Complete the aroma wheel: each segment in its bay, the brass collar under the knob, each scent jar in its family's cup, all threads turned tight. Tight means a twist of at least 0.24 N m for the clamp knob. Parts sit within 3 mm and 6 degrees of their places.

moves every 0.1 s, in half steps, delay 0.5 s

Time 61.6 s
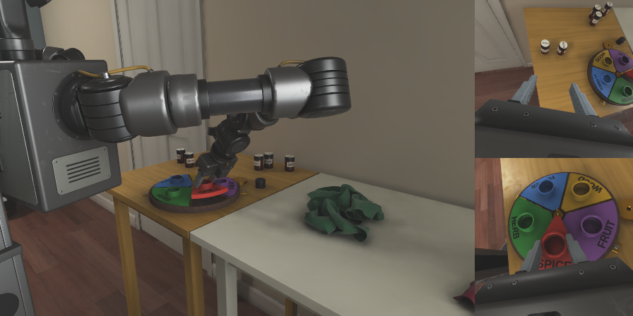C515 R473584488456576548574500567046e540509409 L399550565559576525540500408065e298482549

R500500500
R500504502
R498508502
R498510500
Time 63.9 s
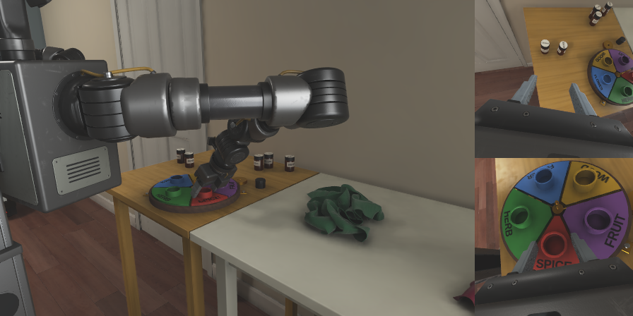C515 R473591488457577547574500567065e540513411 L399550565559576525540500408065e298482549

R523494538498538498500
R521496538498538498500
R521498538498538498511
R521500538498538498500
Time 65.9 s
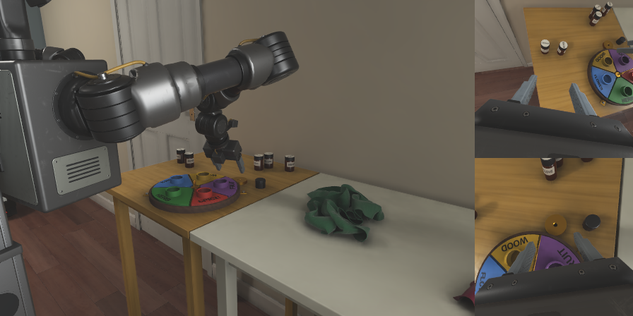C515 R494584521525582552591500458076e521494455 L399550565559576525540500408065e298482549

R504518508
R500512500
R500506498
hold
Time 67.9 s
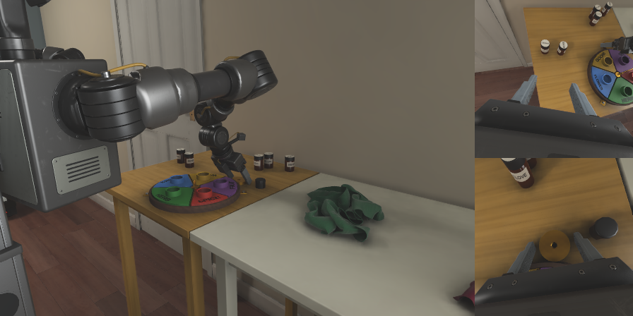C515 R502598532537583541575499434076e511504468 L399550565559576525540500408065e298482549

hold
R494474496
R486448490
R466432478500492500500e498444490
R446434463500484500500e498440486
R429450451500478500500e496452490
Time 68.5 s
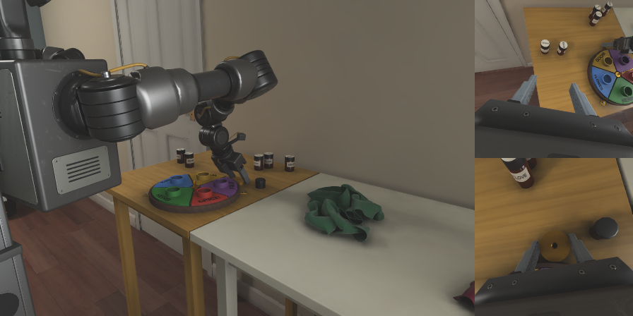C515 R502598532537583541575499434058e511504468 L399550565559576525540500408065e298482549

R421466445500476502500e488462498
R419476445500476500500
R419484445498476500500
R417488445498476500500
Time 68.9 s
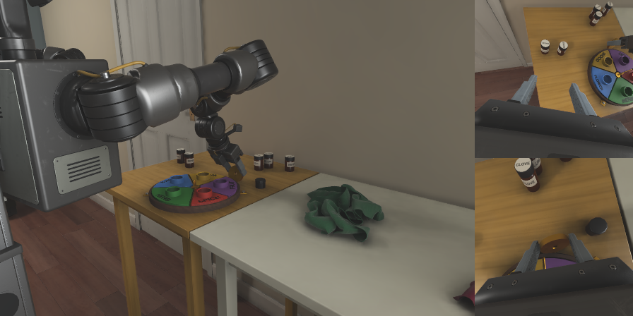C515 R497588529536583543577499436058e511498467 L399550566559576525539500408065e298482549

R421494445500478500500
R437502455500484500500e450488533
R454512467e448486533
R476518484e460490525
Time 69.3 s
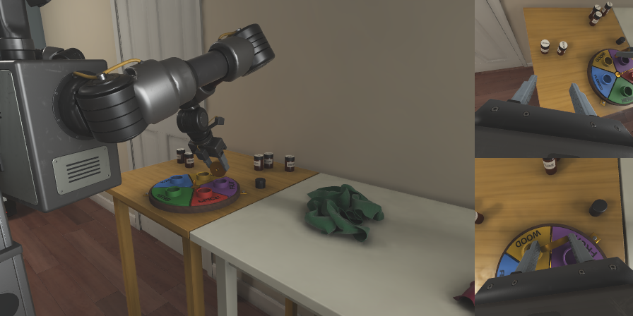C515 R481581518528583549587500450057e509489466 L399550565559576525539500408065e298482549

R492518496e478494514
R498514496498498500500
hold
R502502494498500500500
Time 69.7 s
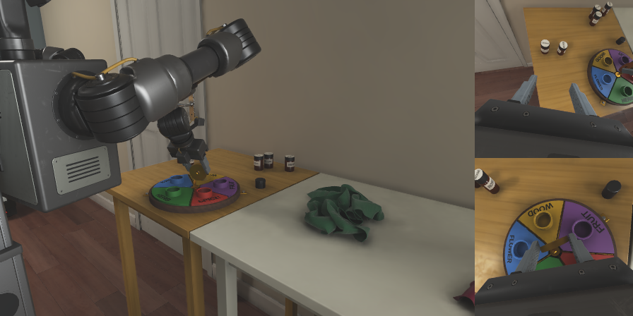C515 R467580508522583552593500462057e501485472 L399550565559576525540500408065e298482549

hold
hold
R500486496
R502472500
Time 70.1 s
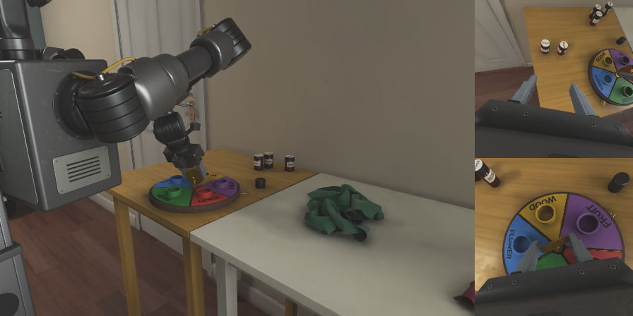C515 R465584508521582553593500463057e494484476 L399550566559576525540500408065e298482549

R510456508
R518456518498500502500
R534470532490504506500
R545492543480506510500
R549502547474508512500
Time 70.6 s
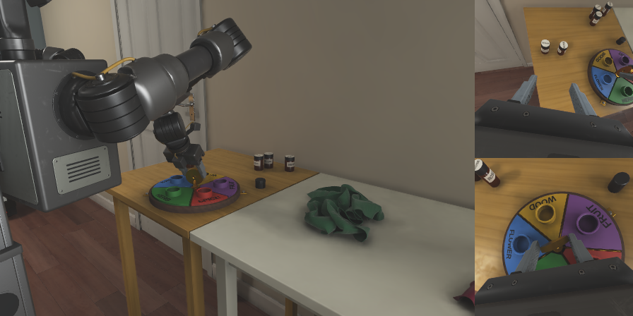C515 R465583507521583552593500463057e495484475 L399550566559576525540500408065e298482549

R549504545472508514500e526510480
R547502543474508514500
R545502543474508514500
R547504545474508514500
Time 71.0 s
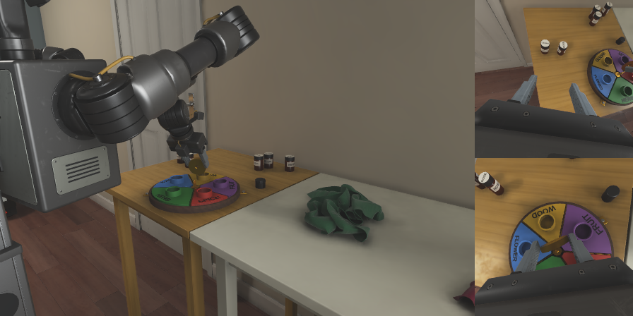C515 R468575511520585549593499462057e501479468 L399550565560576525539500408065e298482549

R547506545474508514500
R547510543474508512500
R545514543474508512500
R539524539474508514500
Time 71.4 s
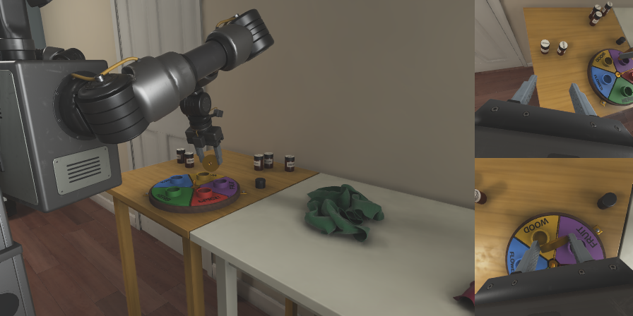C515 R478576520514594530590500457057e508481464 L399550565559576525540500408065e298482549

R534534532476508514500
R524542524482506510500
R516542518490504506500
R510534510
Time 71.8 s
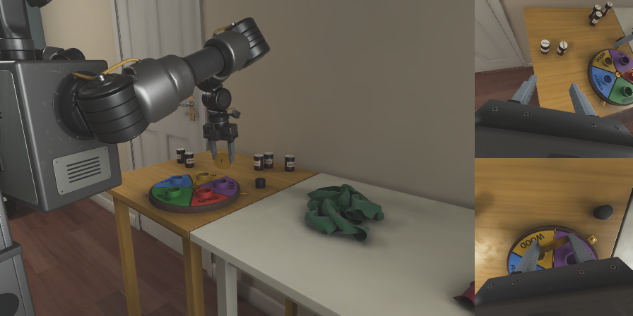C515 R488578529506599510588500452057e504486469 L399550565559576525540500408065e298482549

R506524506
R504512502500500500500
R500504500
hold
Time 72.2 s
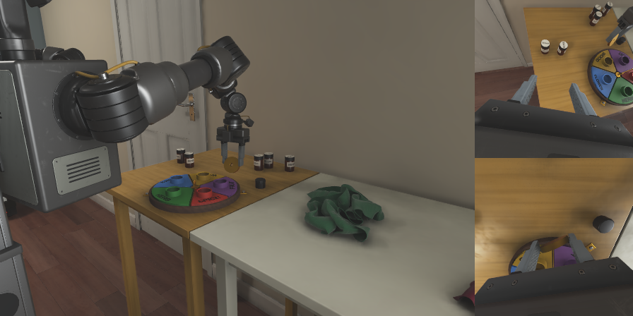C515 R495585536496600493585500448057e492496481 L399550565559576525540500408065e298482549

hold
hold
hold
hold
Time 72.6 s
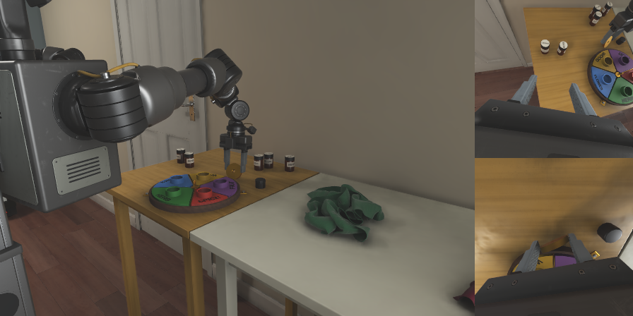C515 R496591538495599491585500447057e488503484 L399550565559576525539500408065e298482549

R502500502
R504504506
R504506508
R504504510
R504504508
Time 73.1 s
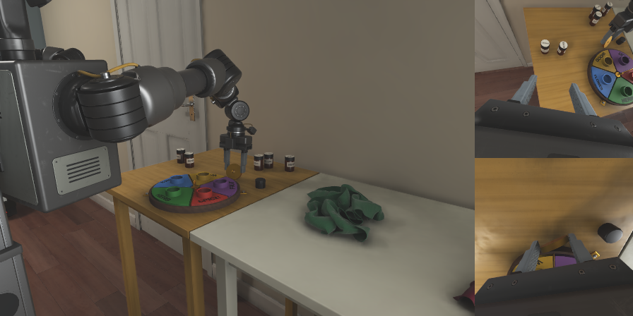C515 R496591538495599491585500447057e488503484 L399550565559576525540500408065e298482549

R504506508
R504508506
R504510506502500498500
R504512506504500498500
